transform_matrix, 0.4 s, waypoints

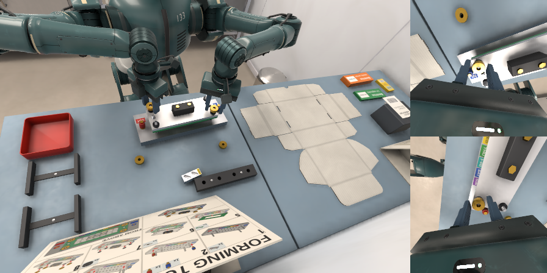R 343 -126 936, -1 2 -100, 91 41 0, 37. L 420 63 936, 0 0 -100, -61 -79 0, 36. Base. Camera 769 -238 1440, -43 36 -83, 45 88 16
right matrix: -0.411 0.912 -0.011 0.343 0.911 0.411 0.022 -0.126 0.025 -0.001 -1.000 0.936; gripper: 0.037
left matrix: 0.791 -0.612 0.004 0.420 -0.612 -0.791 -0.001 0.063 0.004 -0.002 -1.000 0.936; gripper: 0.036
base: 0.000 0.000 0.000

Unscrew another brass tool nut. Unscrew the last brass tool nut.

right matrix: -0.253 0.967 -0.008 0.342 0.967 0.253 0.022 -0.126 0.023 -0.002 -1.000 0.936; gripper: 0.013
left matrix: 0.678 -0.735 -0.001 0.420 -0.735 -0.678 0.001 0.064 -0.002 0.000 -1.000 0.937; gripper: 0.013
